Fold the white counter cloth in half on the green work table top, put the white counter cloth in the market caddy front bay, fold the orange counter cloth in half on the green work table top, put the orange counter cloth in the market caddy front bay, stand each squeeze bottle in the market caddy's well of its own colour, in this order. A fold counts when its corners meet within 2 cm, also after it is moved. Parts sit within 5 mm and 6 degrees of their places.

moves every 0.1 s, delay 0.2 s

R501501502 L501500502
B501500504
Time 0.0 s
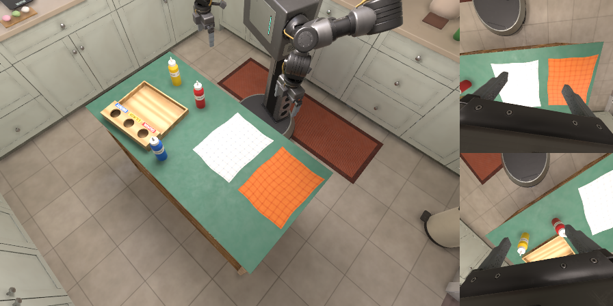C562 R473692500500600500547500412110e494604568 L558706414500600500547500412110e620618434

B504500514
B508500528
R501501500 L502501500 B512500541
B516501553
B519501563
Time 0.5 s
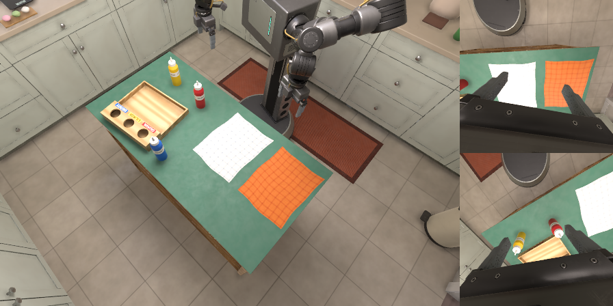C562 R475692492500600500554500416110e490604561 L566705413500600500553500415110e626618436

R502501500 L502501501 B521501570
B523502574
L502500502 B523502577
B523502576
B521502571
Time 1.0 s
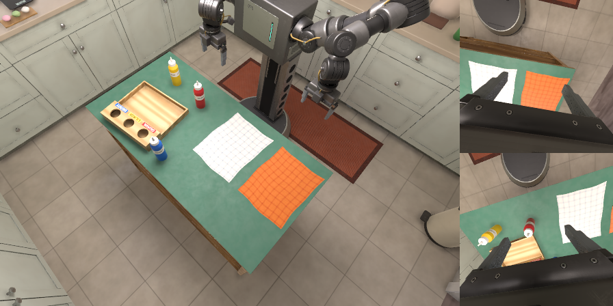C562 R487692462500600500574500432110e483604533 L595706410500600500573500432110e647618448

B519502566
B517502559
L497501496 B515501548
B512501535
R500498504 L500498503 B508501523
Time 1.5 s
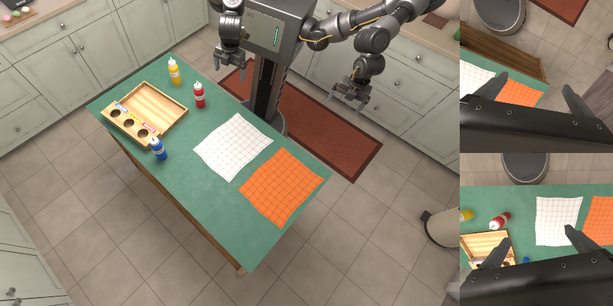C562 R503693439500600500587500451110e484606506 L621706413500600501587500451110e660618460

B503501510
R498499503 L498499502
hold
hold
hold
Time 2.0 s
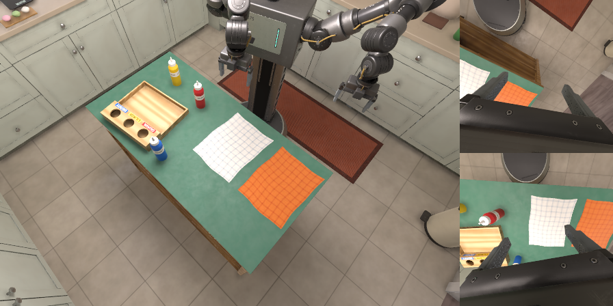C562 R506692437500600500589500455110e484605502 L625706415500600500589500454110e663618463

hold
hold
hold
hold
hold
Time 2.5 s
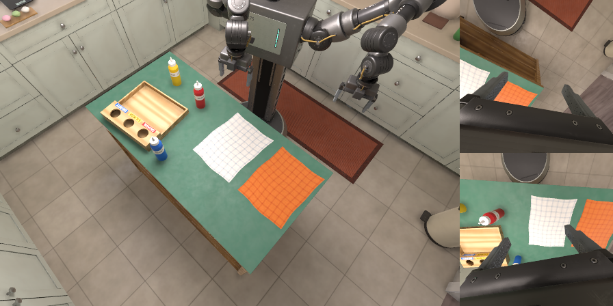C562 R506692436500600500589500455110e484605502 L625706415500600500589500455110e663618463

hold
B500500500
L500500500500500501500
L501501499500500502500
L502501498499500504500
L503502497499500506500
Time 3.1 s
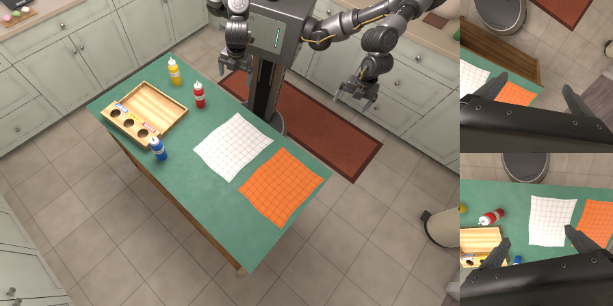C562 R506692436500600500589500455110e484605502 L625706414498600500589501455110e664618463

L503503497498500507500
L503505496498500508500
L502506495498500510500
L501507494498501512500
L499508493497502513500
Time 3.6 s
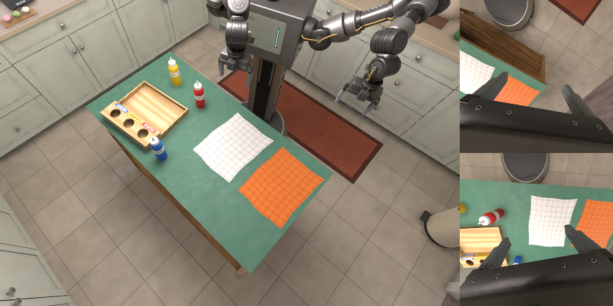C562 R506692436500600500589500455110e484605502 L627708412482598497588514454110e673627466

L496510491497503514500e526538502
L493512490497503515500e525543498
L489513488497504515500e522545495
L484513487496506516500e518547492
L478513485495508516500e514550487
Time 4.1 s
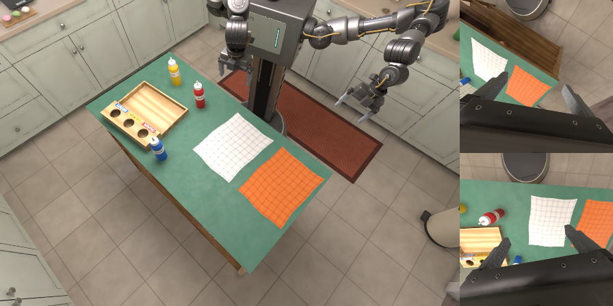C562 R506692436500600500589500455110e484605502 L623714407457590494578534448110e686647466

L471512484495509516500e508550481
L465511484494511516500e502551476
L459508483493513515500e497546472
L452504483492514515500e489543466
L447500484492515513500e483538462
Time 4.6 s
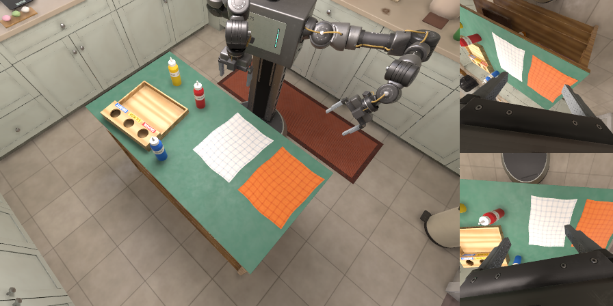C562 R506692436500600500589500455110e484605502 L606720398432573496553547430110e689673456

L443494486491516512500e476531460
L439491488490517510500e471523456
L436487490488518509500e466513455
L434484494487519507500e460505455
L434485498486520504500e455496455
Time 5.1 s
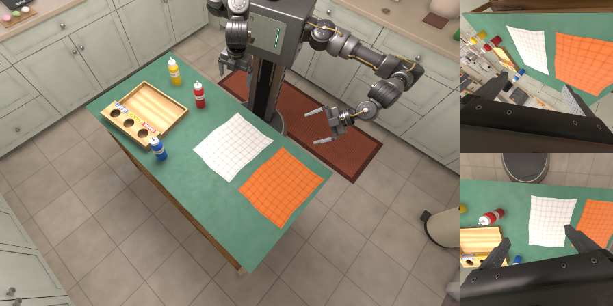C562 R506692436500600500589500455110e484605502 L574716391420559509519539410110e675687433

L435488501485520500500e450486457
L437493504484520496500e446479459
L442499507483519492500e442472466
L449504508482518489500e442469472
L458507506481517487500e444466479
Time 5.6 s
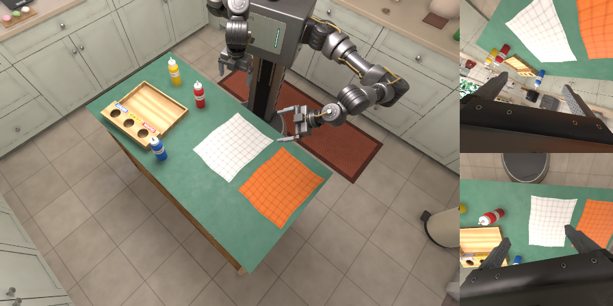C562 R506692436500600500589500455110e484605502 L542712393429568520485513402110e648680412

L466508504480516485500e445461486
L474507501480514485500e448460493
L480505498480513484500e451461498
L485502494481512485500e455461503
L490499492481511485500e459463507
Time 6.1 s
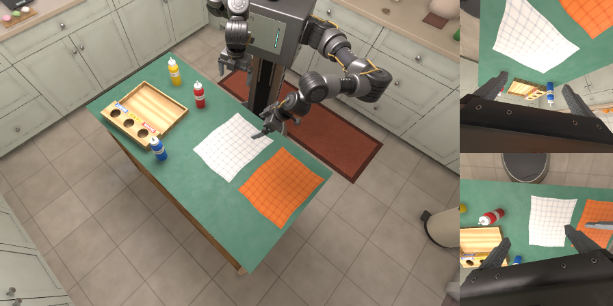C562 R506692436500600500589500455110e484605502 L526716393455589508458487410110e620660405

L494496490481509486500e463465510
L497493489483507487500e468468512
L498491488485506488500e472472513
L500490489487506489500e475476513
L500491490489505491500e480480512
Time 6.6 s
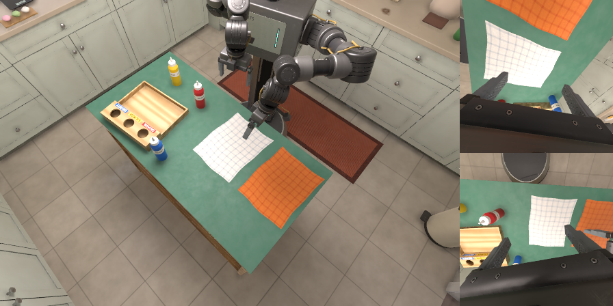C562 R506692437500600500589500455110e484605502 L524713388477596485441474424110e601643410

L501491491490503493500
L501493493493502495500
L501495496495502496500
hold
L500499500
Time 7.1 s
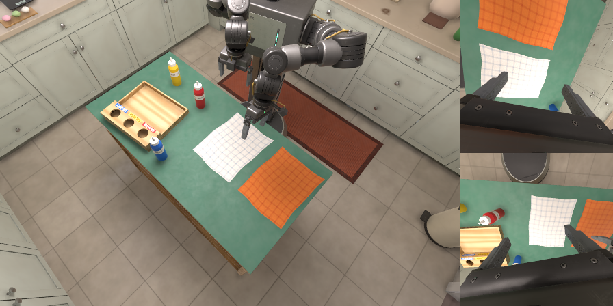C562 R506692436500600500589500455110e484605502 L524710384486595473434471431110e593635415

hold
hold
R497509498500508499494 L500507501501500500494
R494520495500518499482 L501515501503500499482
R490533491500529498500 L500524500505500498500
R488542488501537497479 L500530500506500497475e491513494
